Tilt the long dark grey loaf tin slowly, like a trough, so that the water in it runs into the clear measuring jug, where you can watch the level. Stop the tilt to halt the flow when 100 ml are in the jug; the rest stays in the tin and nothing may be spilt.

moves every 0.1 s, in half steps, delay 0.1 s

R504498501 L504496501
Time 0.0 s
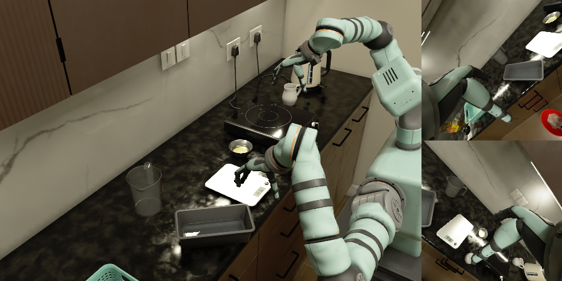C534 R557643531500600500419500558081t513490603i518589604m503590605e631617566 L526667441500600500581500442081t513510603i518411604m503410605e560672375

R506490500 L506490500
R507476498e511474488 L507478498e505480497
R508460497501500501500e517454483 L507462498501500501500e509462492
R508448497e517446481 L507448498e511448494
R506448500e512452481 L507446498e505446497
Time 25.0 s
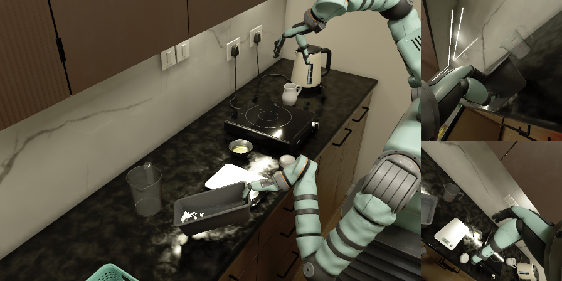C534 R556620531501600500418500558081t513490603i518589604m503590605e637591558 L525723489460591492591540509000t512467603i517454603m503457605e570730430

hold
hold
hold
hold
Li500508497m502519485
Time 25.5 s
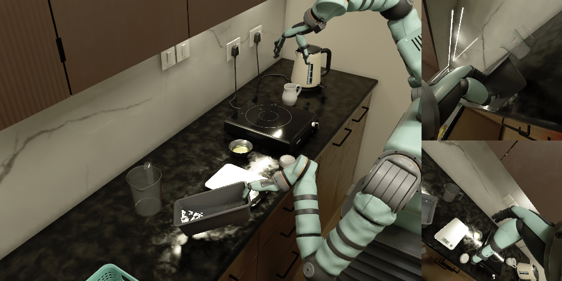C534 R556620531501600500418500558081t513490603i518589604m503590605e637591558 L525723489460591492591540509000t512467603i517454603m503457605e570730430

hold
hold
hold
hold
hold
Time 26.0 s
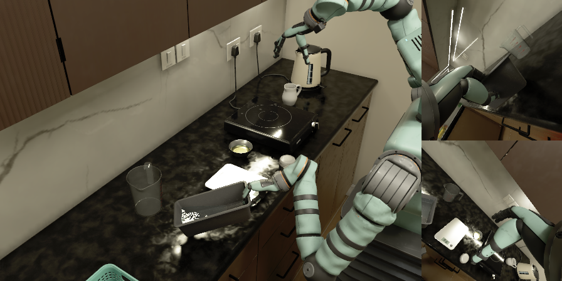C534 R556620531501600500418500558081t513490603i518589604m503590605e637591558 L525723489460591492591540509000t512467603i517453603m503457605e570730430

hold
hold
hold
hold
hold
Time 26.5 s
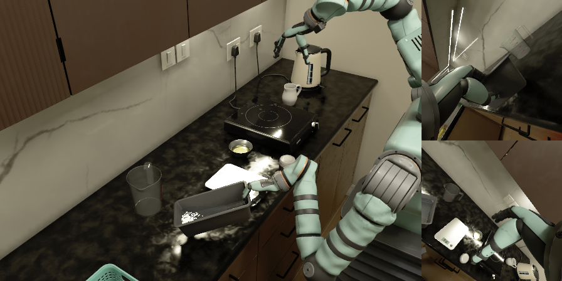C534 R556620531501600500418500558081t513490603i518589604m503590605e637591558 L525723489460591492591540509000t512467603i517453603m503457605e570730430

hold
Lt507465477m502520484
hold
hold
hold
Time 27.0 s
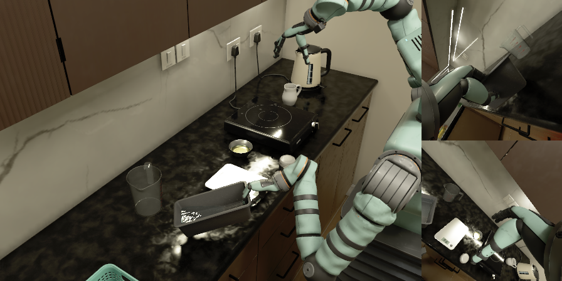C534 R556620531501600500418500558081t513490603i518589604m503590605e637591558 L525723489460591492591540509000t512467603i517453603m503457605e570730430

hold
hold
hold
hold
hold
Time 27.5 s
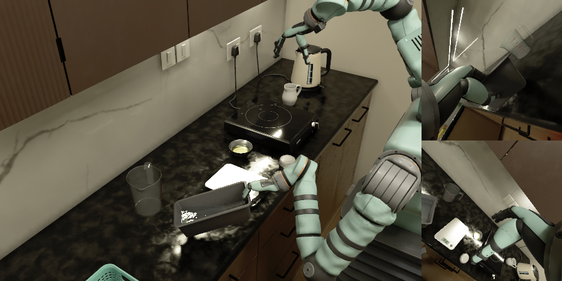C534 R556620531501600500418500558081t513490603i518589604m503590605e637591558 L525723489460591492591540509000t512467603i517453603m503457605e570730430

hold
hold
hold
hold
hold
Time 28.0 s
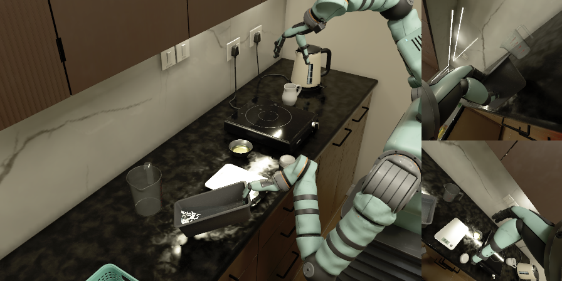C534 R556620531501600500418500558081t513490603i518589604m503590605e637591558 L525723489460591492591540509000t512467603i517453603m503457605e570730430

hold
hold
hold
hold
hold
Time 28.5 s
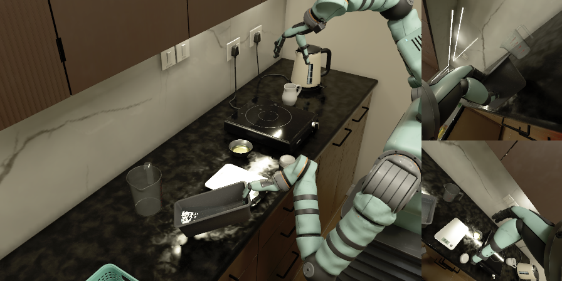C534 R556620531501600500418500558081t513490603i518589604m503590605e637591558 L525723489460591492591540509000t512467603i517453603m503457605e570730430

hold
hold
hold
hold
hold
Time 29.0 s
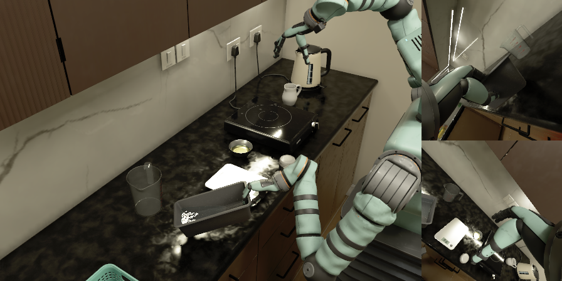C534 R556620531501600500418500558081t513490603i518589604m503590605e637591558 L525723489460591492591540509000t512467603i517453603m503457605e570730430

hold
hold
hold
hold
hold
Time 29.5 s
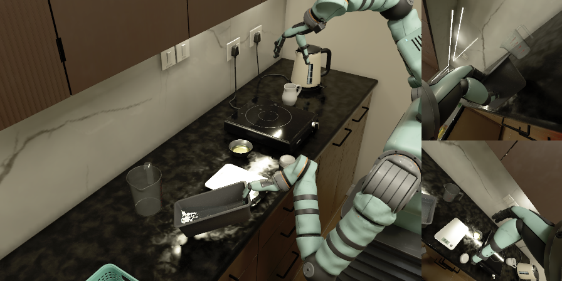C534 R556620531501600500418500558081t513490603i518589604m503590605e637591558 L525723489460591492591540509000t512467603i517453603m503457605e570730430

hold
hold
hold
hold
hold
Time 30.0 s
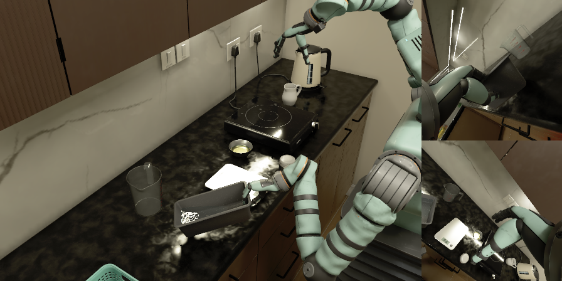C534 R556620531501600500418500558081t513490603i518589604m503590605e637591558 L525723489460591492591540509000t512467603i517453603m503457605e570730430

hold
hold
R503502505 L504490501
R502508513500498503500 L504486501
R500520521500496503500 L503480500
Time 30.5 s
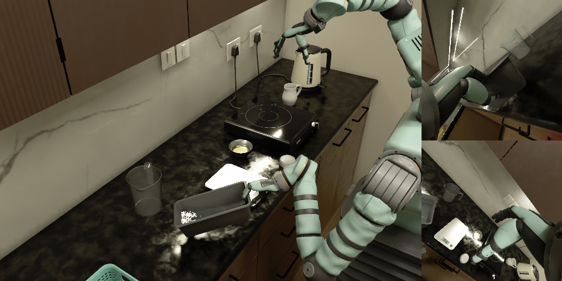C534 R556621531500600500418500558081t513490603i518589604m503590605e637591559 L525723489460591492591540509000t512467603i517453603m503457605e570730431

R496530531500496503500 L503476500e502502507
R490542542502494504500 L503470503499502504500e508506515
R486556549500490506500 L503464503e507506522
R480568555502490507500 L499458504e505504531
R475574555502490507500 L495454506497500506500e502502537
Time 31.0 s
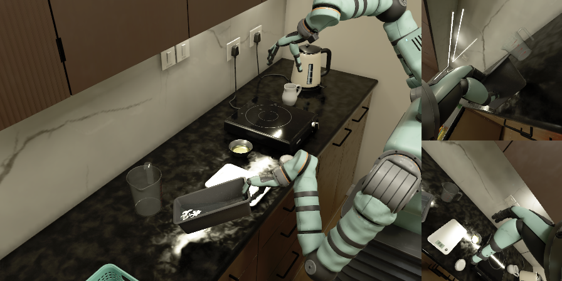C534 R553631541497600501415497553081t513490603i518589604m503590605e637597569 L525718489461592492592539508000t512467603i517453603m503457605e572732436

R473578551502488507500 L491448508e497496543
R470582546502486507500 L489442509499500504500e486492546
R467584540502486507500 L485438511499500504500e476484548
R462584536503488508500 L480436514e470476548
R461584529502488510500 L474430517499502504500e465470552
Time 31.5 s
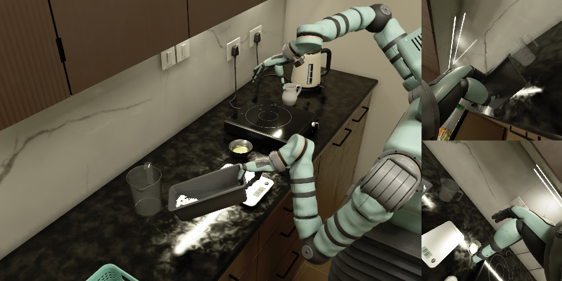C534 R543654554491600502410491542081t513490603i518589604m503590605e633610582 L521705491463592491592538507000t512467603i517453603m503457605e571730451

R459586522502486510500 L471428520497502503500e459464552
R456586517503484508500 L466430523497502506500e454458545
R454586510503484508500 L463434526497504506500e452456532
R451586504502486510500 L460446526e451458518
R449582497502486510500 L458460527500504506500
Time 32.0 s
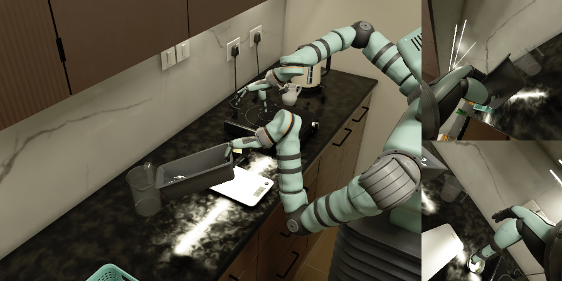C534 R530679560483599502406483529081t513490603i518589604m503590605e625626587 L511688497465593490593536504000t512467603i517453603m503457605e562719467

R448582489502484510500 L459478525500504506500
R445580483503484511500 L463490523500504506500
R443578476503484511500 L469498520502504507500
R443574471502482513500 L473500519500504508500
R444570464502482513500 L477500517
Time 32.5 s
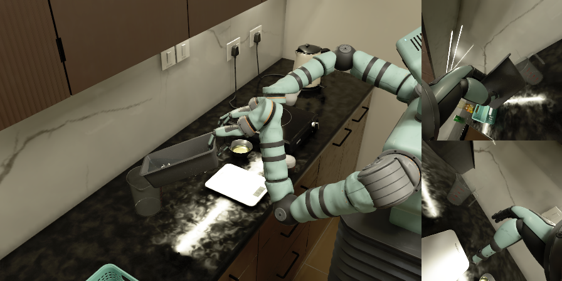C534 R514703557475597501404475514081t513490603i518589604m503590605e613645584 L499685505465593490594535500000t512467603i517453603m503457605e553711468

R444566458503482511500 L482500514502502507500
R446556455503484511500 L488500511e477490472
R454544456503486511500 L491498508502502507500e479492473
R462532461502490510500 L496494504
R470522468 L500492503
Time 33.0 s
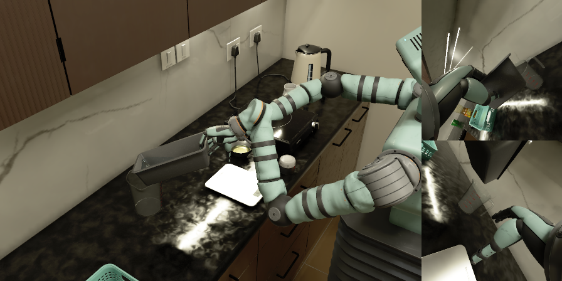C534 R498721546467594498406467498081t513490603i518589604m503590605e602664570 L493687508464593491593536499000t512467603i517453603m503457605e548708464

R480510477 L503492503502502507500
R492502485 L504492501502502510500
R501498493
hold
L507492501
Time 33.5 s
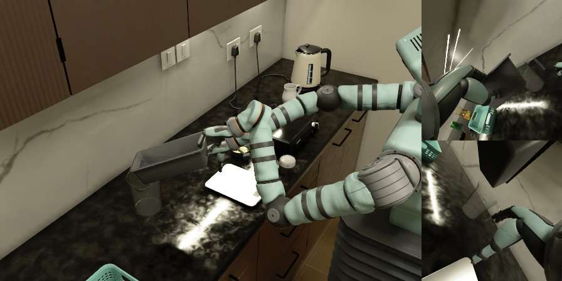C534 R492726540465594498407465496081t513490603i518589604m503590605e598669559 L492687509463593492593537498000t512467603i517453603m503457605e547708463

hold
hold
L506490500500500508500
hold
hold
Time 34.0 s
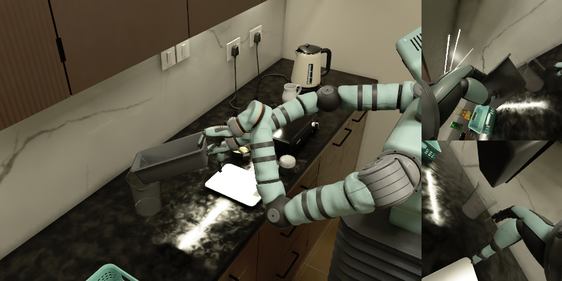C534 R492726540465593498407465496081t513490603i518589604m503590605e598669559 L492687509462592492593538498000t512467603i517453603m503457605e547708462

hold
hold
hold
hold
hold
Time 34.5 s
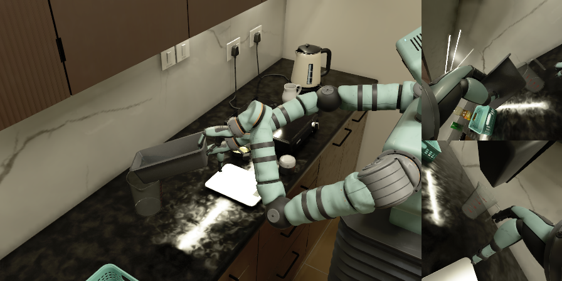C534 R492726541465593498407464496081t513490603i518589604m503590605e598669559 L492687509462592492592538498000t512467603i517453603m503457605e547708462

hold
hold
hold
hold
hold
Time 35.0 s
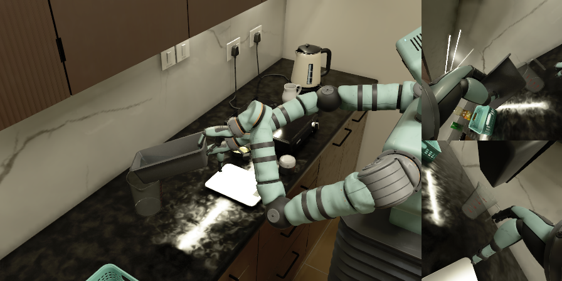C534 R492726540465593498407464496081t513490603i518589604m503590605e598669559 L492687509462592492592538498000t512467603i517453603m503457605e547708462

hold
hold
Lt508465476i500510497m502519485
hold
hold
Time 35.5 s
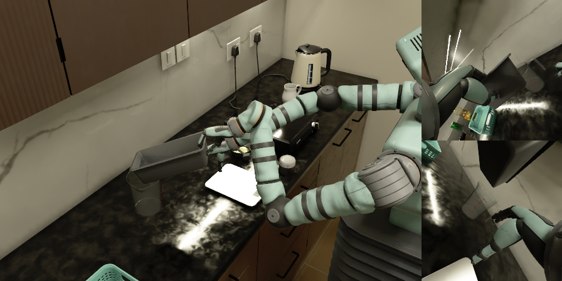C534 R492726540465593498407465496081t513490603i518589604m503590605e598669559 L492687509462592492592538498000t512467603i517453603m503457605e547708462

hold
hold
hold
hold
hold
